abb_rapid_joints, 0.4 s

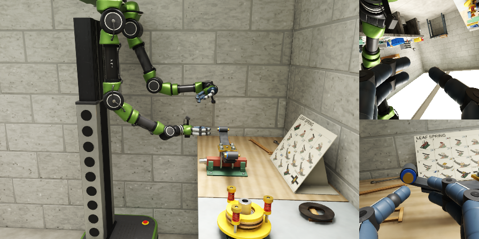R joints -19 -8 69 147 -34 -62, 562 -74 1002, 100 -5 2, -5 -100 0, 23, tips 0 -21 146, 12 19 147, -12 20 146. L joints -1 16 79 88 -78 161, 526 -18 1174, -43 -86 -28, 81 -50 31, 25, tips 0 22 145, 12 -20 147, -12 -21 146. Torso joints 830. Base. Camera 492 -1665 1435, -6 97 -23, 100 6 1
T_ROB_R: MoveAbsJ [-19.1,-7.9,69.2,146.9,-34.2,-62.1], vmax, fine, tool0;
T_ROB_R: g_MoveTo 23.4;
T_ROB_R: Set_thumb [0.0,-20.8,145.8];
T_ROB_R: Set_index [11.5,19.5,146.6];
T_ROB_R: Set_middle [-11.5,19.8,146.1];
T_ROB_L: MoveAbsJ [-1.3,15.9,79.3,88.0,-77.9,161.1], vmax, fine, tool0;
T_ROB_L: g_MoveTo 25.1;
T_ROB_L: Set_thumb [0.0,21.6,145.1];
T_ROB_L: Set_index [11.5,-20.4,146.7];
T_ROB_L: Set_middle [-11.5,-20.8,146.4];
Set_torso [829.8];
Set_base [0.0,0.0,0.0];

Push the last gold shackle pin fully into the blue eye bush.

T_ROB_R: MoveAbsJ [-19.4,-8.5,69.5,147.5,-34.3,-62.7], vmax, fine, tool0;
T_ROB_R: Set_thumb [0.0,-21.1,145.8];
T_ROB_R: Set_index [11.5,19.4,145.8];
T_ROB_R: Set_middle [-11.5,20.1,146.2];
T_ROB_L: MoveAbsJ [-1.3,16.0,79.2,88.0,-77.9,161.0], vmax, fine, tool0;
T_ROB_L: g_MoveTo 25.2;
T_ROB_L: Set_thumb [0.0,21.7,145.0];
T_ROB_L: Set_index [11.5,-20.3,146.8];
T_ROB_L: Set_middle [-11.5,-21.2,145.9];
Set_base [-0.2,0.1,0.0];
